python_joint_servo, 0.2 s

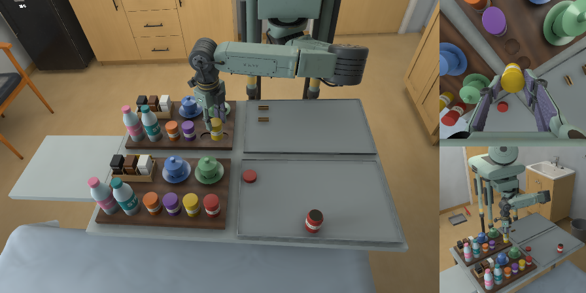R joints -32 110 74 122 65 93 29, 543 -210 134, 0 1 -100, -85 52 0, 43. Torso joints 603. Base. Camera 1205 -3 804, -63 -19 -76, -18 98 -10
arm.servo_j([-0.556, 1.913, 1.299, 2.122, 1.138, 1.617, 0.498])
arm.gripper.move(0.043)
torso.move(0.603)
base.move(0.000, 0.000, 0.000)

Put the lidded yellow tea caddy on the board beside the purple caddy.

arm.servo_j([-0.444, 1.929, 1.327, 2.111, 1.137, 1.586, 0.437])
arm.gripper.move(0.028)
